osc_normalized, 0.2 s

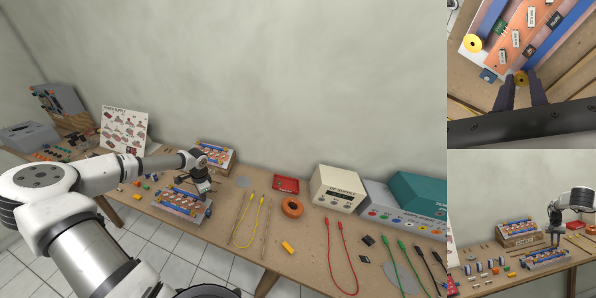R 687 -36 64, 1 0 -100, 97 26 0, 22. Base. Camera 255 -22 637, 78 -21 -59, -25 -97 0

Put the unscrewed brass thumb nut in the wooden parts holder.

[0.004, -0.079, 0.120, -0.001, 0.000, -0.419, 1.00, 0.000, 0.000, 0.000]
